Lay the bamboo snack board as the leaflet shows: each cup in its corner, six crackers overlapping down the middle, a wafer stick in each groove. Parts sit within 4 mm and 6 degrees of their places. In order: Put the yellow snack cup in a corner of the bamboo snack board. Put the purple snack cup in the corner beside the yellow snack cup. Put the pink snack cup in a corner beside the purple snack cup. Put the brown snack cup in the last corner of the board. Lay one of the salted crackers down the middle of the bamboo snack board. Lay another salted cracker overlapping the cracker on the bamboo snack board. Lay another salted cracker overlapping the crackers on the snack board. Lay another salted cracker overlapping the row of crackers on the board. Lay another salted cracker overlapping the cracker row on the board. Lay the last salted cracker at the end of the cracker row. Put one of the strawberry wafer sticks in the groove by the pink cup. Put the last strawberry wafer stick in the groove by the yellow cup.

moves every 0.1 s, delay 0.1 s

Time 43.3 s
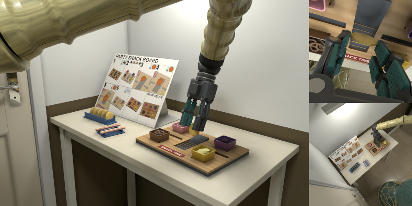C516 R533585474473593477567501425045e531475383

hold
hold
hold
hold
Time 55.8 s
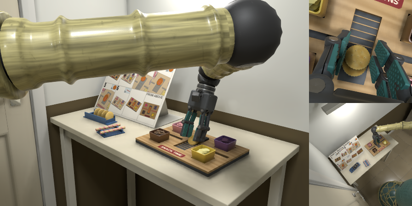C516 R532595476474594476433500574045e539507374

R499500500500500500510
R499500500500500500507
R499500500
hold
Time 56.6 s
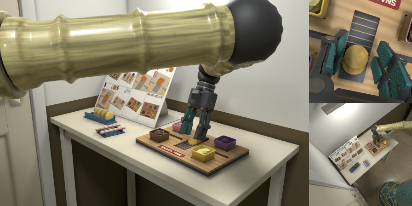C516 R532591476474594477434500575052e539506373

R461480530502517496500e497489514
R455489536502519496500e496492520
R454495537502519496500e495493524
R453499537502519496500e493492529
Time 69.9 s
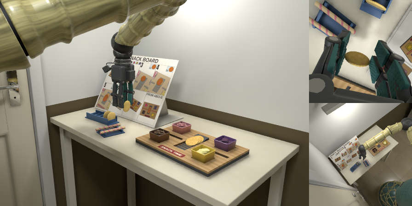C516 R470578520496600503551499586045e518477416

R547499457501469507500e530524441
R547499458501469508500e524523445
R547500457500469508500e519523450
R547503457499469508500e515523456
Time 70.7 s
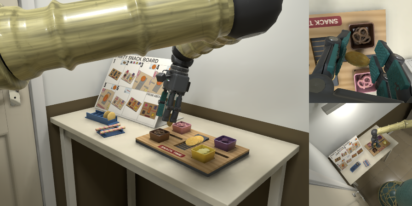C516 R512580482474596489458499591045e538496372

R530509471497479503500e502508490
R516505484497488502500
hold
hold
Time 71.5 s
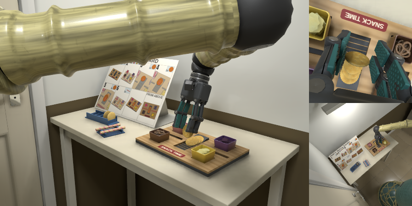C516 R525584470473594477433499574045e539500366

R499515501
R499511501500500499500
R499508500
R499506500
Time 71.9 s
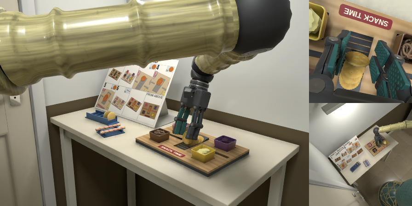C516 R525590470474594477433500574045e539501368

R500503501
R501502502
R502502502
R502503503
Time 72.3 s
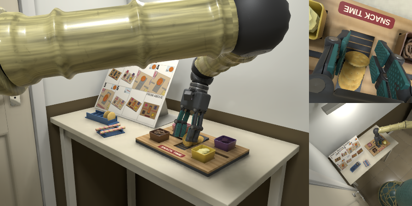C516 R526592470474594476433500574045e539502369

R503504503
R502504503
R502505502
R501504501e501507500
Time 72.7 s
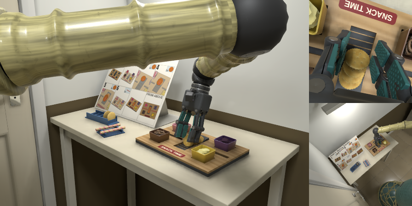C516 R527593472474594477433500574045e539502370

R500503500e501506500
Re500501500
hold
hold
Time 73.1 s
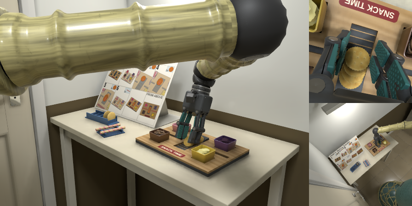C516 R528594472474594477433500574045e539504370

R499500500500500500510
R499500500500500500507
hold
hold
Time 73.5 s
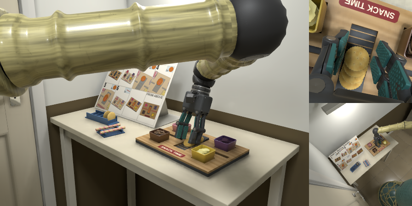C516 R527595472474594477433500574052e539504370

R499497501
R499486502500502500500
R495474505501505499500
R480470517502512497500e498486502
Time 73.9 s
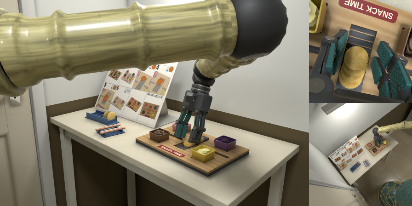C516 R527592472474594477434500575052e539503370

R464476531502520496500e497488512
R455486540502523495500e495487524
R452495543502524495500e494489528
R450499543502524495500e492490534
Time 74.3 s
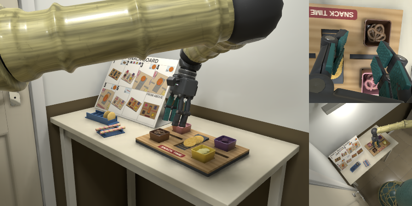C516 R514582484475596487456501590052e538496375

R451501543502524495500e490489537
R451502544502524494500e486486544
R451502543501524494500e483485547
R450503543500524494500e479485550
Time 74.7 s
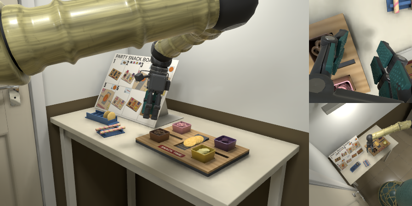C516 R492583502481598497491501600052e533491392

R451503543500524494500e474485554
R451504543499524494500e469485556
R451504543499524495500e465486556
R451504543498524495500e460488557
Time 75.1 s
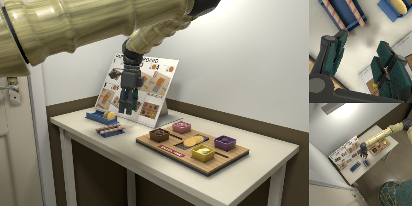C516 R470584521490599502528501596052e521484416

R452504541498523495500e457492556
R457504536498520495500e459494548
R467503528498516496500e465496537
R482501515499509498500e480498520
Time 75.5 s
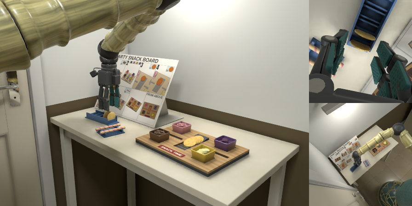C516 R449586538498600500559501581052e502481440

hold
R501500500
R501500500501500500500
R499500501
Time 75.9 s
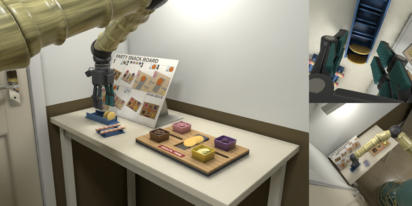C516 R445586542500600499565501576052e497480445

hold
R500501500
R500509501500499500500
R499517502
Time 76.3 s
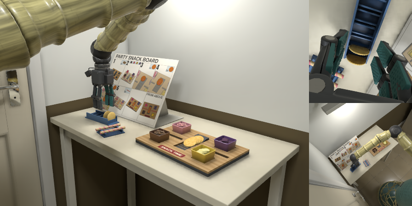C516 R445587542500600500565500576052e497480445

R498517502
R499514501e501510503
R500511500
R501509499
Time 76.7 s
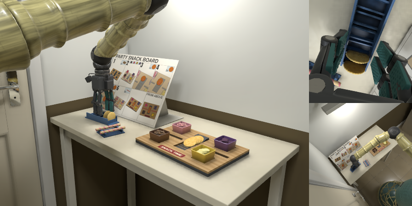C516 R444593543500600500565500576052e497484447

hold
R499501500500500500489
hold
hold
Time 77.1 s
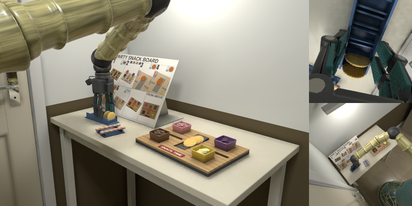C516 R444596543500600500565500576051e497485448

hold
R500499500
R500489500
R502477498500498500500
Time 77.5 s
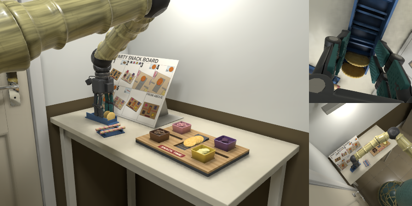C516 R444595543500600500565500576045e496485448

R510469490502490502500e516488479
R520468480503481504500e531493464
R532475469503476506500e540500453
R540484461503473507500e544507446
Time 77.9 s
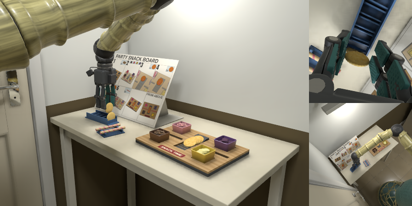C516 R449584539497600502552499585045e503480439

R543491458502471507500e543513443
R544494457501471507500e538518445
R544497456500471508500e533521448
R543498457499471508500e528520450
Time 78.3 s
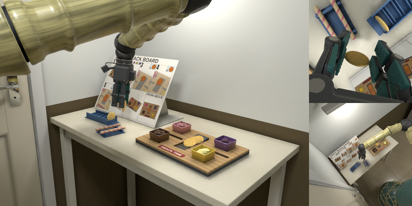C516 R467578521486599502512499599045e522485415

R543497457499471507500e522518455
R542498457498471507500e518516458
R543499457497471507500e514515464
R544501456496471506500e511512468
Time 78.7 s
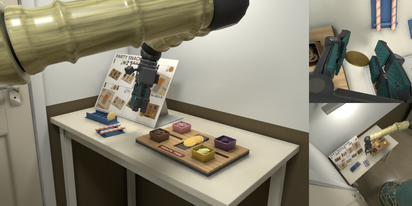C516 R486577503476597493469499595045e532493394

R544505457496474505500e509512471
R543509458496479504500e508511471
R543512458497488502500e507509467
R541513459e506507464
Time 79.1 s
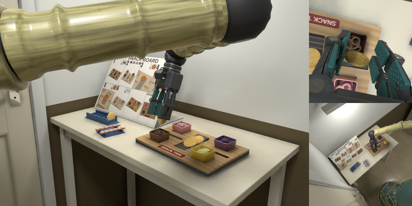C516 R506579484473594479436499576045e537498379

R536512464e505507466
R528509473
R515505486
R504501496
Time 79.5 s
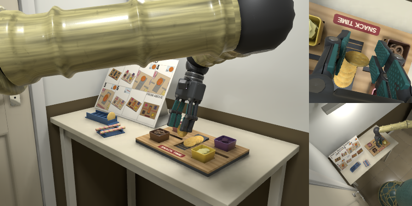C516 R522584469473594477433499574045e539501365

hold
hold
R499509500
R499517500
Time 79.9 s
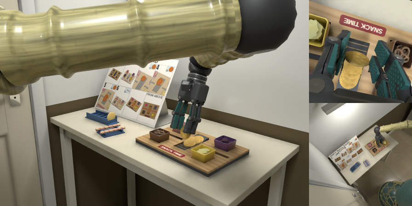C516 R523584468474594476433500574045e539501364

R499517501500499500500
R499512501
R499507500
R499505500
